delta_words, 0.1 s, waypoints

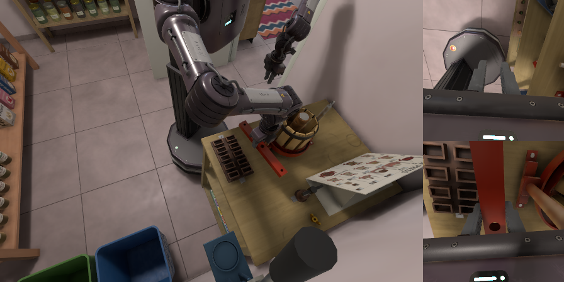R 249 725 396, 0 100 0, 85 0 53, 34. L 346 724 778, 0 100 0, 38 0 -93, 22. Base. Camera 1618, 6 87 48, 100 -6 0

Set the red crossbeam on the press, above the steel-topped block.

R right 3 up 24 near 1 cw 1 close 34 L right 0 B500500500
